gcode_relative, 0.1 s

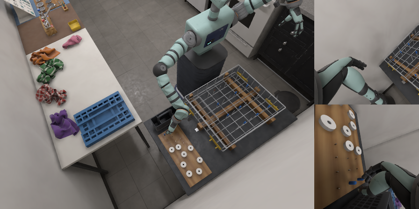R 431 -627 927, -30 -17 -94, 50 -86 0, 20, tips 13 23 105, 20 55 106, 5 55 105. L 438 150 1366, 0 0 -100, -100 0 0, 81, tips 13 10 103, 18 -89 104, 3 -90 105. Base. Camera 773 -806 2101, -42 16 -89, 52 85 -10

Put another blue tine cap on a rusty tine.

T1 G91 G1 X0.1 Y-0.2 Z-2.0
